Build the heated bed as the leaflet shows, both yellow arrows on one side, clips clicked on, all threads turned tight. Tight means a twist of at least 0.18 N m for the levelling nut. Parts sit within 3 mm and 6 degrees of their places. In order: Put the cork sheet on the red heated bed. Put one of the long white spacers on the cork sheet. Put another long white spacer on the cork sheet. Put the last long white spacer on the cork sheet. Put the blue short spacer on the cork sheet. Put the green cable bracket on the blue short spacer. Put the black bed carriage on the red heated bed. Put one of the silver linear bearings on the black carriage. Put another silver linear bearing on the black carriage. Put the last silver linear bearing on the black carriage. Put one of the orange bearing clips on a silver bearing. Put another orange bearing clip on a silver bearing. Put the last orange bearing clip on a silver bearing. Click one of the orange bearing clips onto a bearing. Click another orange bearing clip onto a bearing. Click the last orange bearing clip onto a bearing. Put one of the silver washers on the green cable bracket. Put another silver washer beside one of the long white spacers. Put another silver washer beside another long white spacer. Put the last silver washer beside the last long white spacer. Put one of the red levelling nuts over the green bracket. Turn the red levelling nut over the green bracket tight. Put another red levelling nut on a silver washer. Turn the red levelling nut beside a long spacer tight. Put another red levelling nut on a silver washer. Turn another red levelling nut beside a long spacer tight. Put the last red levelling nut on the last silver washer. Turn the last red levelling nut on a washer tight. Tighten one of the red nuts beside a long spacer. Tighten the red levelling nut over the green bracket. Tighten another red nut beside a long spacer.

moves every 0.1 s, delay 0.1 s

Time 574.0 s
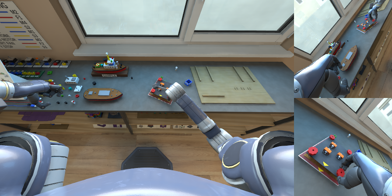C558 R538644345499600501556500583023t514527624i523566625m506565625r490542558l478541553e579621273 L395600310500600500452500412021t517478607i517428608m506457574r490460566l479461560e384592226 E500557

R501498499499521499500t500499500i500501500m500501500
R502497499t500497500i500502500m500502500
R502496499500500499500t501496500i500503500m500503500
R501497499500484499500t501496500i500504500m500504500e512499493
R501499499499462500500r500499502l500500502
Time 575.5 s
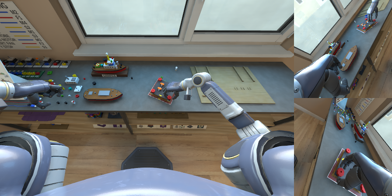C558 R538643345501600500404501527033t515523625i524571625m506571625r490541566l478540559e605600276 L395600310500600500452500412021t517478607i517428608m506457574r490460566l479461560e384592226 E500557

R499499500500444501500l501499501
R500499499500444500500e478475548
R500499499500445500500
R500499500500445500500
R500500499500453500500t500506500i500496500m500496500e468480533
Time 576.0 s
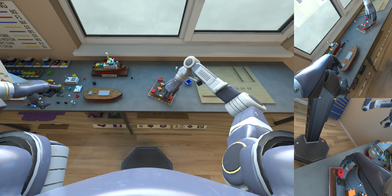C558 R538643345500600500429500430033t515523625i524571625m506571625r490541566l479539560e591588301 L395599310500600500452500412021t517478607i517428608m506457574r490460566l479461560e384592226 E500557

R500502499500473500500
R501504499i500496500m500496500
Rt500502499i500501500m501500500
R502502498501510500500t500506498i500499499m500499499r500500499l500501498
R501501499501531500500t501509497i500497499m500498499r500500497l501500497
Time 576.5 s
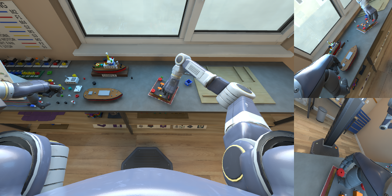C558 R538644345500600500446500416026t515527624i524568625m507568625r490541566l479539560e587585305 L395599310500600500452500412021t517478607i517428608m506457574r490460566l479461560e384592226 E500557

R501500499500549500500t501510498m500496499e532519466
R501499498500555501500t502510498i499496500m500496499r500500497l501500497
R501499498500556501500i499496499r500500497e529523454
R500500499500556501500t503510498i499495499m500495499l500500498
R500500499500555500500r500500497l500500498
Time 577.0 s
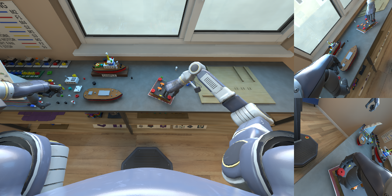C558 R538644345501600500400501492023t514529624i524567625m506567625r490540561l479539555e601595287 L395599310501600500452500412021t517478607i517428608m506457574r490460566l479461560e384592226 E500557

R500500499500553500500l500500498e510517460
R500500499500551500500
R500500499501549501500r500501498l500501498
R500500499501548501500
R500500500500551500500
